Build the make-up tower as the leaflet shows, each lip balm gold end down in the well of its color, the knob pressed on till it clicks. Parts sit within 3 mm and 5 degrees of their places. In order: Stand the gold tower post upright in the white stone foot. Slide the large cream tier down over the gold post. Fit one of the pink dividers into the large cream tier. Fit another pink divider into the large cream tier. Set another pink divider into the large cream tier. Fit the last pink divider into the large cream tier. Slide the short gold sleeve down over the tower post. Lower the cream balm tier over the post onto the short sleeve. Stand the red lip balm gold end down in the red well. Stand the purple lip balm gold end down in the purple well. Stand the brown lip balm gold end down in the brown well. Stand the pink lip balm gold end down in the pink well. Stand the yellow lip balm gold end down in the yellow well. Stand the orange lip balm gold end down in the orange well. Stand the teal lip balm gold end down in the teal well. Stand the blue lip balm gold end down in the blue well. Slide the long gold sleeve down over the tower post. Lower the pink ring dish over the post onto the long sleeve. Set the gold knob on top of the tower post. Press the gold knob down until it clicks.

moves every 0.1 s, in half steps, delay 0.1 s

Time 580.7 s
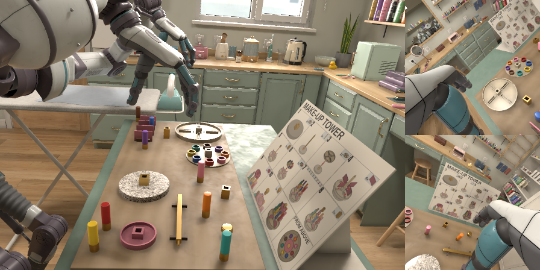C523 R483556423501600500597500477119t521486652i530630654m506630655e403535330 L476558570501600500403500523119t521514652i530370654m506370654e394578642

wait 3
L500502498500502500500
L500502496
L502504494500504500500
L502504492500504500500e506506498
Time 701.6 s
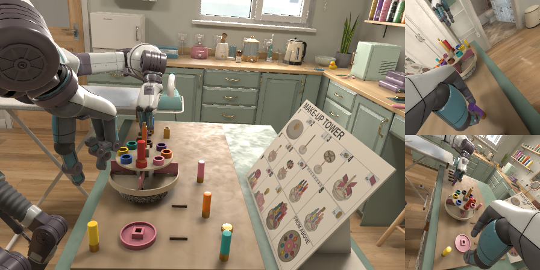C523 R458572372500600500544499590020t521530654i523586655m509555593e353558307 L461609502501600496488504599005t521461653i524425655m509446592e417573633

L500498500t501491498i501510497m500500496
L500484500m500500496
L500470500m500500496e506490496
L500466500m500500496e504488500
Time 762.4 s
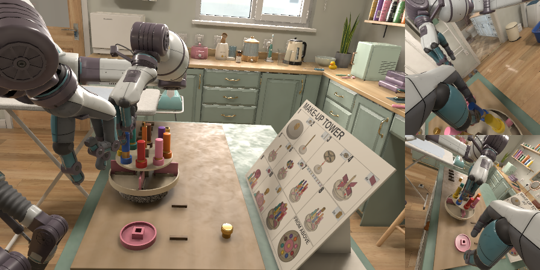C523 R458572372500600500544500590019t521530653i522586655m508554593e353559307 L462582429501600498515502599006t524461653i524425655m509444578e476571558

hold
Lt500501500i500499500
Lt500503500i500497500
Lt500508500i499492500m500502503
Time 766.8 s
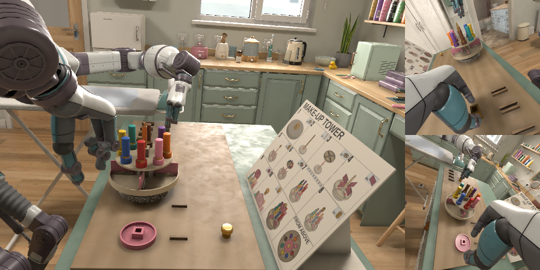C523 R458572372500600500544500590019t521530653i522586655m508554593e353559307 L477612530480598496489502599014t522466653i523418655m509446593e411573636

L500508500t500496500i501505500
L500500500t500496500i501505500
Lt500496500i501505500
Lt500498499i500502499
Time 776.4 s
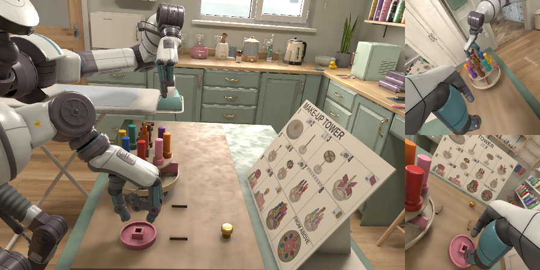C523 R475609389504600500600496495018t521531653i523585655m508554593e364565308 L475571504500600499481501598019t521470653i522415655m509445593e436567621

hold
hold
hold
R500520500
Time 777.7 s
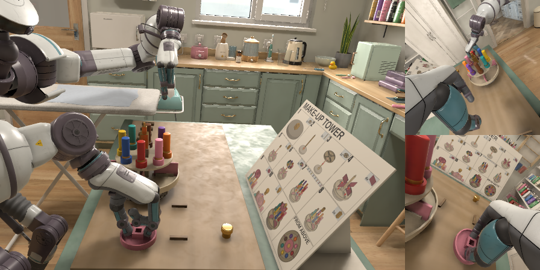C523 R475618389504600501600496495010t521537653i523579655m508555593e363568308 L476572506500600501482499598019t521470653i522415655m509445593e433567623

Rt500505500
Rt500501500i500497500
Rt501504499i501493499m500500499
R502504498t501508497i502489497m500499496
R502490498t501511497i502487496
R500476500t501511497m500500496
R500466500t501512497i501490497m500500496
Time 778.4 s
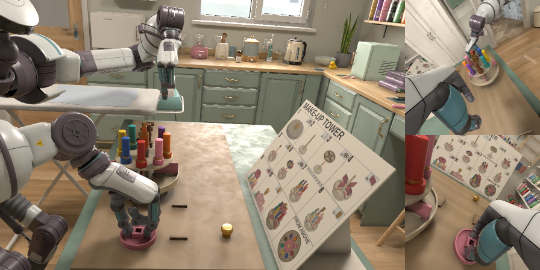C523 R476618389504600501600496495007t521538653i524577655m508554590e363568308 L476572506500600501482499598019t521470653i522415655m509445593e433568623

R500466500m500500496
R500478500m500500496
hold
Rm500500496
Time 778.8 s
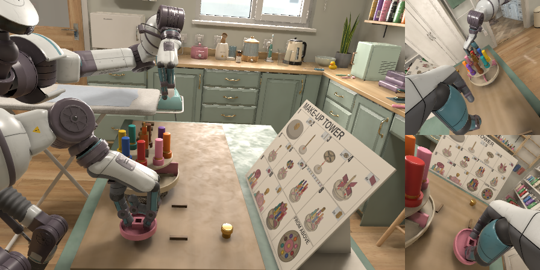C523 R476611389504600501600496495007t521538653i523577655m509554585e363566308 L476572506500600501482499598019t521470653i522415655m509445593e433568623

hold
Rm500500496
hold
Rm500501498
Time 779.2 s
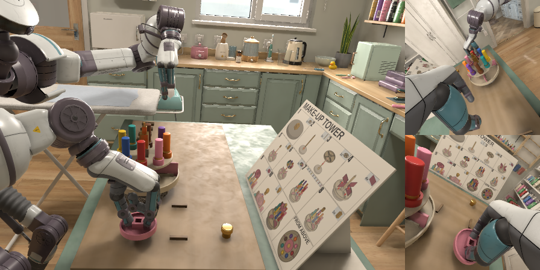C523 R476611389504600501600496495007t521538653i523577655m509554581e363566308 L476572506500600501482499598019t521470653i522415655m509445593e433568623

hold
R500496500
R500474502
R500448508e508474502
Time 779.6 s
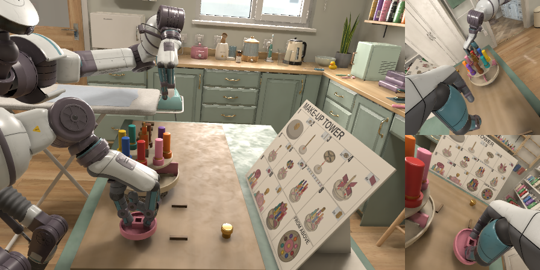C523 R475611389504600501600496495008t521538653i523577655m509555579e363566308 L476572506500600501482499598019t521470653i522415655m509445593e433568623

R498424524
R496410540
R496404552500498502500
R496402554e554454520
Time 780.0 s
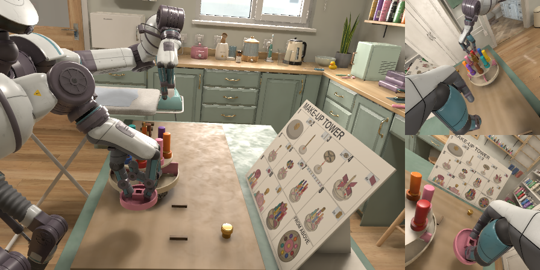C523 R475591397504600501600496495008t521538653i523577655m509555579e371558310 L476572506500600501482499598019t521470653i522415655m509445593e433567623

R496402556e556450520
R496402558e556444528
R493406566
R491418576500500502500
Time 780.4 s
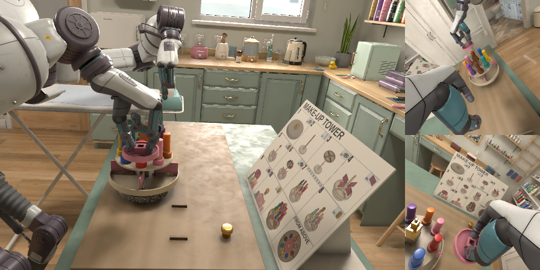C523 R474572408504600501600496495008t521538653i523577655m509555579e379550314 L476572506500600501482499598019t521470653i522415655m509445593e433567623

R491444590
R491466600500498502500e576454553
R491486602e570456553
R491498590
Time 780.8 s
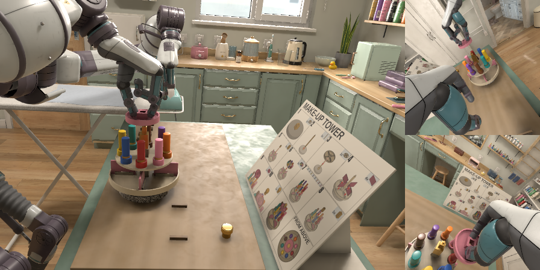C523 R471561431503600501600497496008t521538653i523577655m509555579e399537327 L476572506500600501482499598019t521470653i522415655m509445593e434568623

R494512558
R498524526
R500526506
R500520500
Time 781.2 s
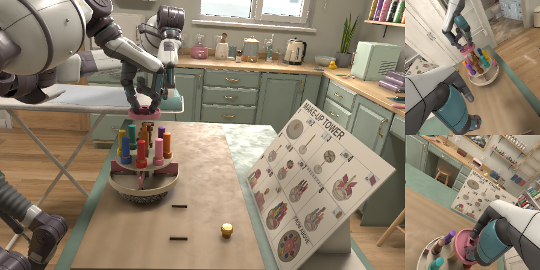C523 R470564439503600501600497496008t521538653i523577655m509555579e405535332 L476572506500600501482499598019t521470653i522415655m509445593e433568623

hold
hold
hold
hold
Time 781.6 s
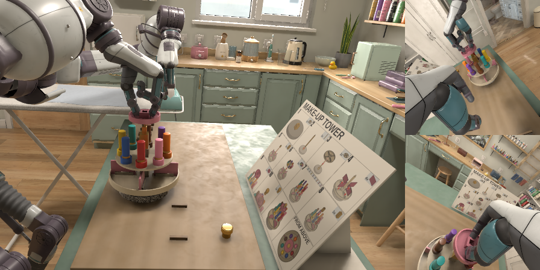C523 R470566439503600501600497496008t521538653i523577655m509555579e405537331 L476572506500600501482499598019t521470653i522415655m509445593e433568623

R500502500
hold
hold
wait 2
R498504500
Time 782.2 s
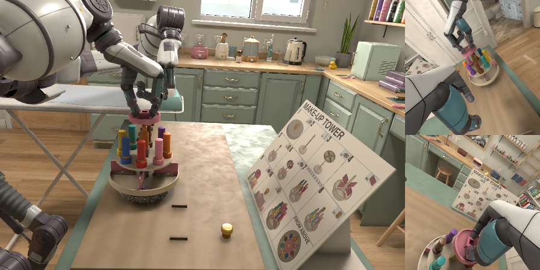C523 R470566439503600501600497496008t521538653i523577655m509555579e405537331 L476572506500600501482499598019t521470653i522415655m509445593e433568623

R498512500
R498518500
R500522500
R500522500t502512497m500501499
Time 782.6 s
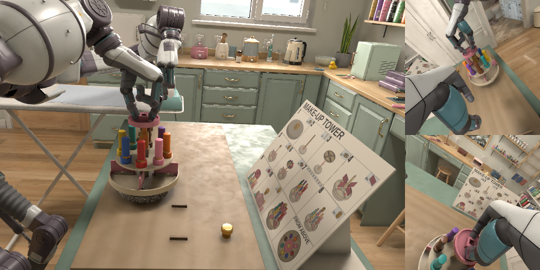C523 R470569439503600501600497496008t521538653i523577655m509555579e405538331 L476572506500600501482499598019t521470653i522415655m509445593e433568623

R500520500
R500512500
hold
hold
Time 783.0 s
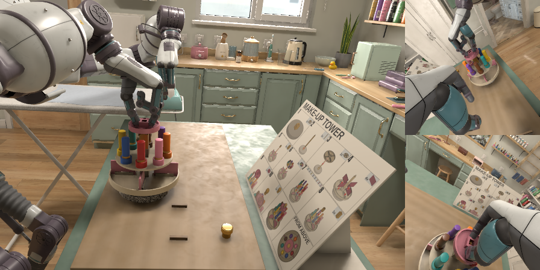C523 R470573439503600501600497496008t521538653i523578655m509556579e405540330 L476572506500600501482499598019t521470653i522415655m509445593e433568623

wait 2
R500514500t501506499i501495499e498502498
R500526500500498502500t499500500i500499500e498508496
R500520500t500499500i500501500
hold
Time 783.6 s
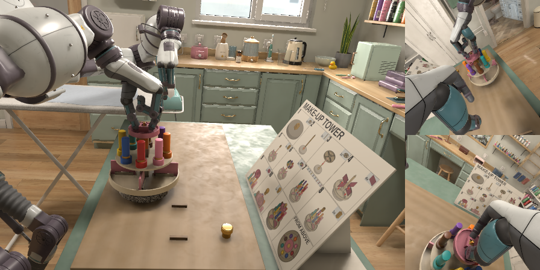C523 R470576439502600501600498497010t521537654i523579655m509556579e405542330 L476572506500600501482499598019t521470653i522415655m509445593e433567623

Rt501499500i500501500
Ri500501500
Rt500495500i499505500m500500501
Rt500493499i499507499m500501504
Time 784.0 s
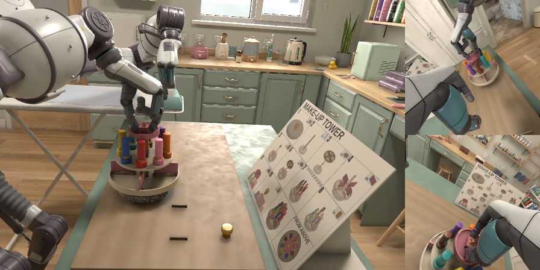C523 R470576439502600501600498497012t522536653i523580655m509556579e405542330 L476572506500600501482499598019t521470653i522415655m509445593e433567623

Rt500493499m500498508
Rt500496500i500502500m500498510
Rt500500501m500499506
Ri500501500m500500507
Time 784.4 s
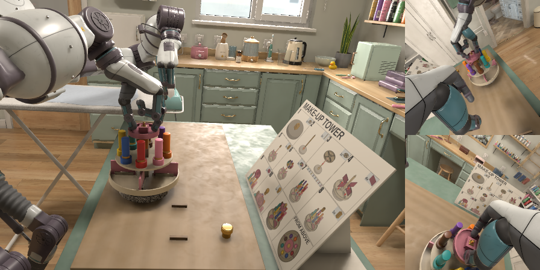C523 R470576439502600501600498497019t521530653i523586655m509554587e405542330 L476572506500600501482499598019t521470653i522415655m509445593e433567623

R500498500t500506499i500496499m500500503
R500480500t501507499i501493499m500500498
R502458500t500499500i500499500m500500502
R504444498t500497501
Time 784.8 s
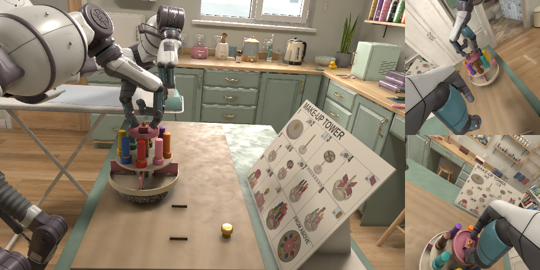C523 R470573439502600501600498497012t522535653i523581654m509554589e405541330 L476572506500600501482499598019t521470653i522415655m509445593e433567623

R512448492500498500500t499495501i499505501m500500503
R538482468500494500500t500495500i499505500m500500501e484502488
R566522447500492498500e476530474
R581544433502490498500e476544474
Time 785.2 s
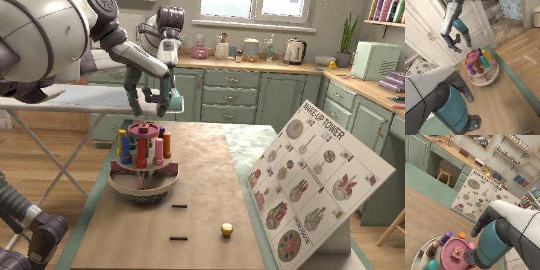C523 R476566435502600501600498500020t521530653i522587655m509554593e404538330 L475572506500600500482500598019t521470653i522415655m509445593e433567623

R583548431500488500500i500501500
R581546433500488498500
R580544437500490498500
R581546435500490498500e492534490
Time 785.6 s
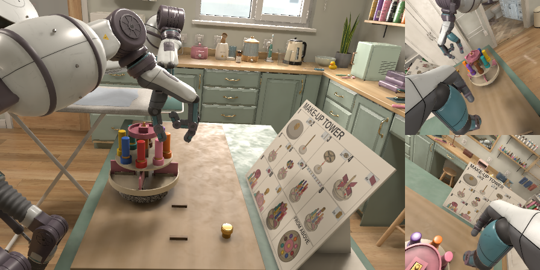C523 R496577418502600501600498509023t521528653i522588654m509554593e400550325 L476572506500600501482499598019t521470653i522415655m509445593e434568623

R583546433500488498500e494530492
R583546431500488496500e502532498
R581550433500490496500e506536500
R576552439500490496500e508534502
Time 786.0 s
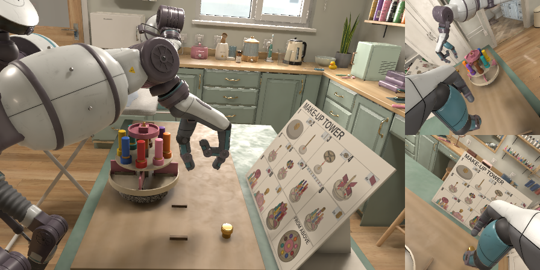C523 R514587404502600501598497518023t521528653i522588654m509554593e400557324 L476572506500600501482499598019t521470653i522415655m509445593e433568623

R566560447500492498500e510530504
R548566462500494498500
R530572476498496498500
R514568488
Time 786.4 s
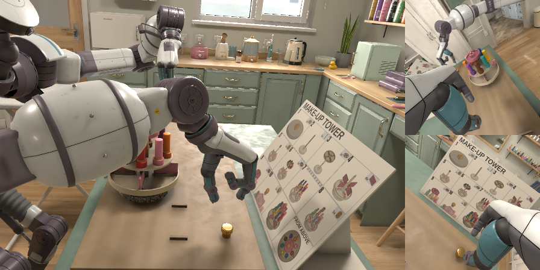C523 R525601395503600501597497523023t521528653i522588654m509554593e402564325 L476572506500600501482499598019t521470653i522415655m509445593e433568623

R504554496
R500530500
hold
hold
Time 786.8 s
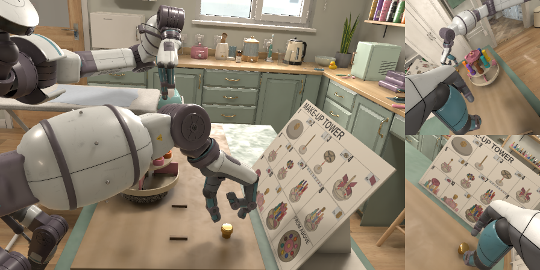C523 R525608395503600501597497523023t521528653i522588654m509554593e402567325 L476572506500600501482499598019t521470653i522415655m509445593e433568623

R498522500e496504498
R498542500t500502500i500499500e496512498
R498550500t500505500i500496500e496518498
R500542500e496518498
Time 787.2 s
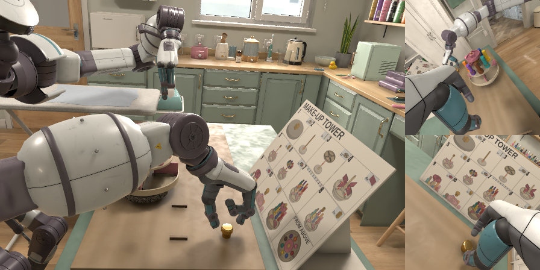C523 R525615395503600501597497523021t522530653i522587655m509554593e401569325 L476572506500600501482499598019t521470653i522415655m509445593e433568623

R500524500t500505500i500496500e496512498
Rt500504500i501496500e496504498
Rt500504500i501496500
Rt500503500i501496500
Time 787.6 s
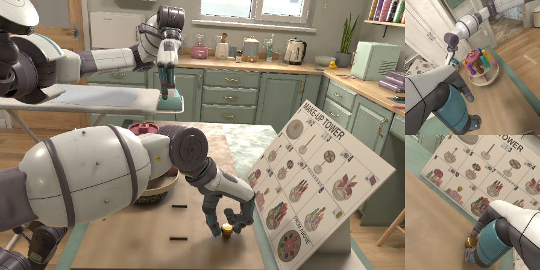C523 R525618395503600501597497523012t522535653i523582655m509554593e401571324 L476572506500600501482499598019t521470653i522415655m509445593e433568623

Rt500504500i500496500
Rt500501500i500499500
Rt500505499i500495499m500500498
R500502500t500510497i501491497m500499496
Rt501511497i502490497
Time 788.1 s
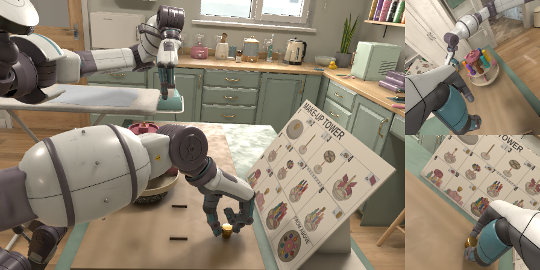C523 R525618395503600501597497523010t521537653i523580655m509554591e401571324 L476572506500600501482499598019t521470653i522415655m509445593e433568623

R500498500t501512497i502489497m500500496
R500484500m500500496
R500470500m500500496
R500464500m500500496
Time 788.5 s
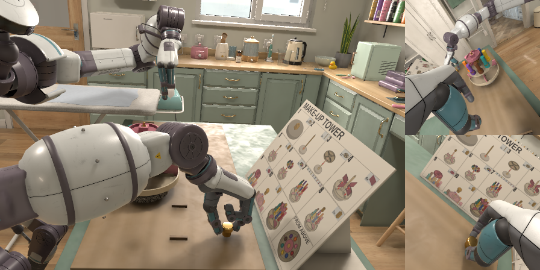C523 R525615395503600501597497523009t521538653i524580654m509554586e401570324 L476572506500600501482499598019t521470653i522415655m509445593e433568623

R500470502502500500500
R500482502m500500496
hold
Rm500500497
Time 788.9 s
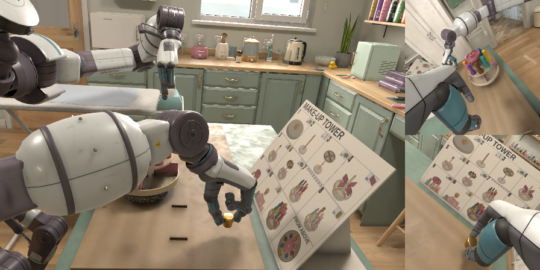C523 R525611395503600502597496523009t521538653i524580654m509554582e401569325 L476572506500600501482499598019t521470653i522415655m509445593e433568623

Rm500501498
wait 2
R496474502t502511497m500501499e500482500
R490448508e500472500
R468430526e494468496
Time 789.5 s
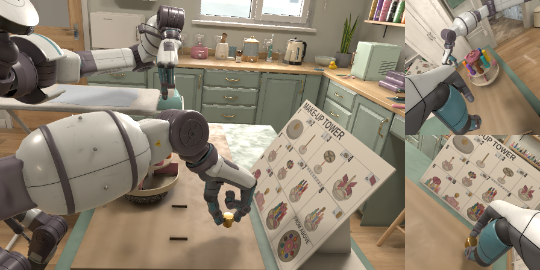C523 R525607395504600502597496523009t521538653i524580654m509555579e401565324 L476572506500600501482499598019t521470653i522415655m509445593e433567623

R446432546498500500500e490470494
R434432555e486470492
R428434559e488470494
R424438559500500500500e486466494
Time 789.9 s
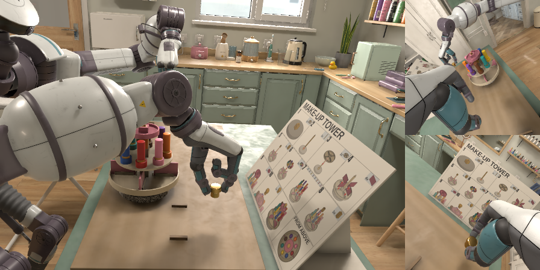C523 R512593405504600501597496522009t522538653i524580654m509555579e398559323 L476572506500600501482499598019t521470653i522415655m509445593e433568623

R426436559e492466498
R426436559e498466502
R426438561500502502500e502460506
R426436561e508458510
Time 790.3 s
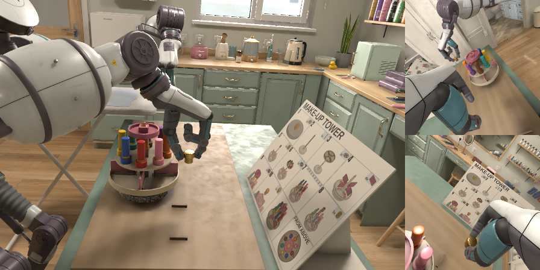C523 R496579418505600501597495522009t522538653i524580654m509555579e397551323 L476572506500600501482499598019t521470653i522415655m509445593e433567623

R426436561e508458512
R426438561498500500500e510454514
R428438561e516450522
R432450557e516456522
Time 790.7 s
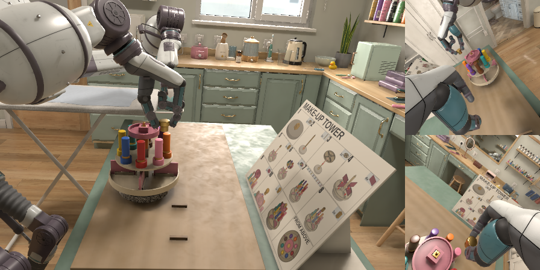C523 R482567429506600500598494521009t522538653i524580654m509555579e398544325 L476572506500600501482499598019t521470653i522415655m509445593e433568623

R442470548e512466518
R466500528
R490526508
R500530500
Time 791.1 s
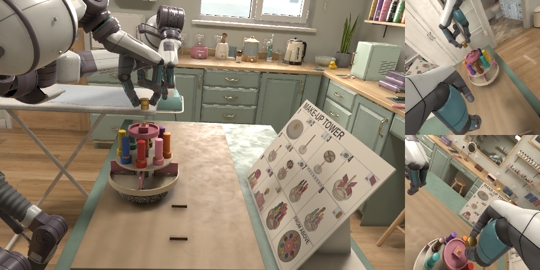C523 R469561439506600499598494521009t522538653i524580654m509555579e400538328 L476572506500600501482500598019t521470653i522415655m509445593e433568623

R500522500
R500510500
hold
hold
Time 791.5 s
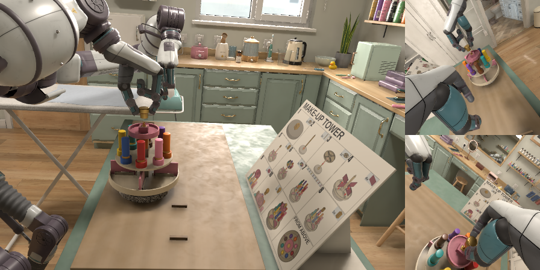C523 R470565439505600500598495521009t522538653i524580654m509555579e401540327 L476572506500600501482499598019t521470653i522415655m509445593e433568623

hold
hold
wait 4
R500506500
R498514502
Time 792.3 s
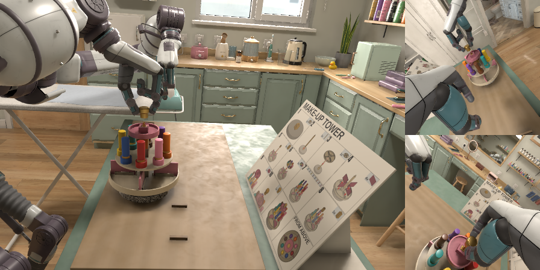C523 R470565439505600500598495521009t522538653i524580654m509555579e401540327 L476572506500600501482499598019t521470653i522415655m509445593e433568623

R498516502
R500514500
R500512500
R500512500
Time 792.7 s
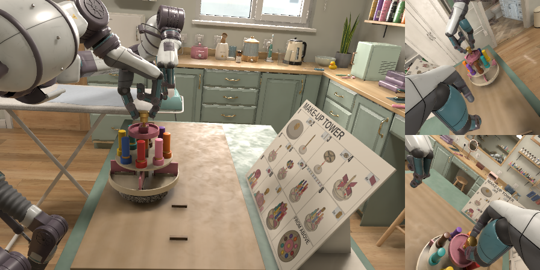C523 R469569439505600500598495521009t522538653i524580654m509555579e401542327 L476572506500600501482499598019t521470653i522415655m509445593e433568623

R500508500
hold
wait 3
R500504498t503519494i503481494m500500501
R502508498502500502500t504530489i505470489
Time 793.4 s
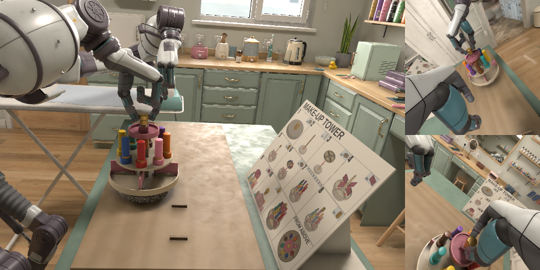C523 R469570439505600500598495521009t522538653i524580654m509555579e401543327 L476572506500600501482499598019t521470653i522415655m509445593e433568623

Rt504533487i505467487
Rm500500499
R500508500
R500514500t512530488i491470486
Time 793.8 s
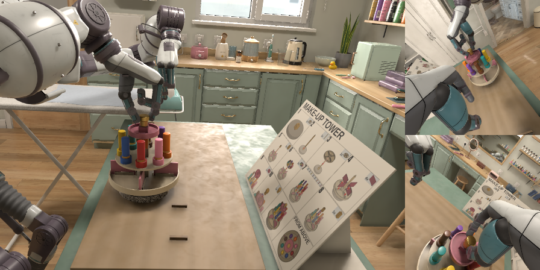C523 R470571439505600501598495521001t514544651i541574654m509555579e401544326 L476572506500600501482499598019t521470653i522415655m509445593e433568623

R500518500t518526490i488471486
R500524500t521526490e498504498
R500530498t515530490i501470487
R500536498
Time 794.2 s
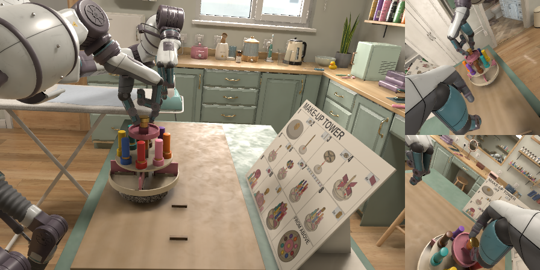C523 R470571439506600501598494521007t512539651i526577654m509555579e400543326 L475572506500600501482500598019t521470653i522415655m509445593e433568623

R502538498
Rt513528490i493473488
Rt513524491i494482492
R500516498
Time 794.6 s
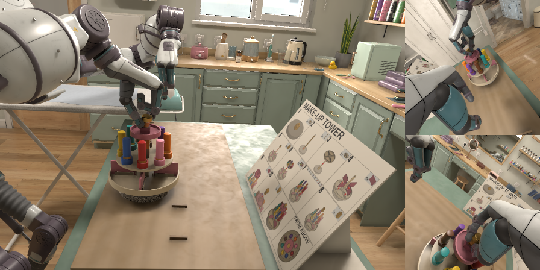C523 R470574439505600501598494521000t508548649i528565650m509555579e400545326 L476572506500600501482499598019t521470653i522415655m509445593e433568623

R502504498i502488495
R504490498t511518493i501490496
R504482500t510517494i500491497
R502478500t509518493i499491496m500500501
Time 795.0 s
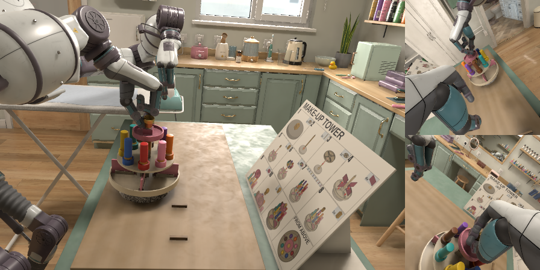C523 R469574439505600500598495521000t516554648i530556648m509555579e400545326 L476572506500600501482499598019t521470653i522415655m509445593e433568623

Rt508520492i498490495
Rt505490505i492517507m500499514
Ri492515507
Ri496511506
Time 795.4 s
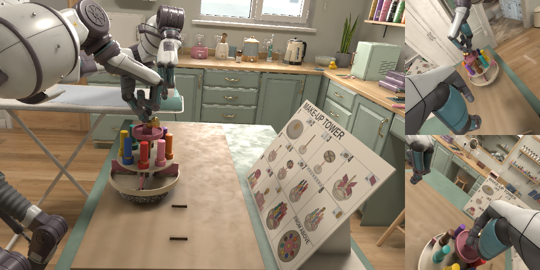C523 R469572439505600501598495521000t514560647i528557649m509555582e400544326 L476572506500600501482499598019t521470653i522415655m509445593e433568623

Rt509487505i498507504
Ri498506504
Rt510495503i499507502m500500498
Rt509495503i500509503m500500496
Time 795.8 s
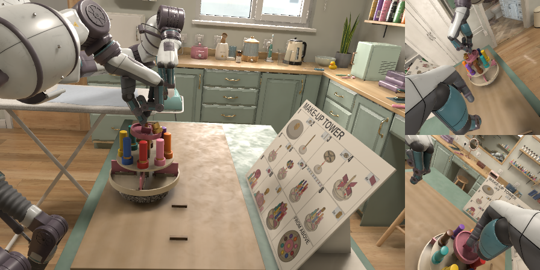C523 R470572439505600500598495521000t512556649i526557652m509554593e400544326 L476572506500600501482499598019t521470653i522415655m509445593e433568623

hold
Rt508494502m500500496
Ri500508503m500500497
Rt507493502i500508503m500500497
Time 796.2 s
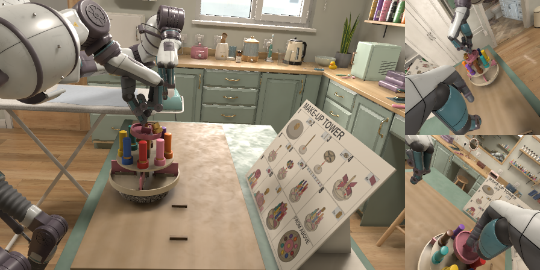C523 R470572439505600500598495521000t513557649i527558652m509554588e400544326 L476572506500600501482499598019t521470653i522415655m509445593e433568623

Rt506493503i500509503
Rt506493503i500509503
hold
Rt505494502i501507503
